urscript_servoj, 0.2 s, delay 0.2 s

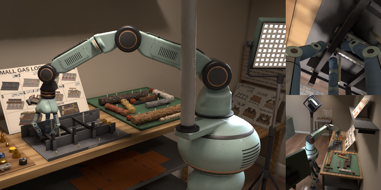R joints -51 61 57 2 55 141, 404 550 53, -2 11 -99, -1 -99 -11, 33, tips 0 -24 147, 21 12 147, -21 12 147. Torso joints 317. Base. Camera -848 1095 636, 73 -62 -30, -64 -77 3
servoj([-0.8975, 1.0593, 1.0033, 0.0280, 0.9537, 2.4549])
rq_move(196)
set_thumb([0.000, -0.024, 0.147])
set_index([0.021, 0.012, 0.147])
set_middle([-0.021, 0.012, 0.147])
set_torso([0.317])
set_base([0.000, 0.000, 0.0000])

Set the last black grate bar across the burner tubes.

servoj([-0.8861, 0.9762, 1.0606, 0.0287, 0.9774, 2.4524])
rq_move(197)
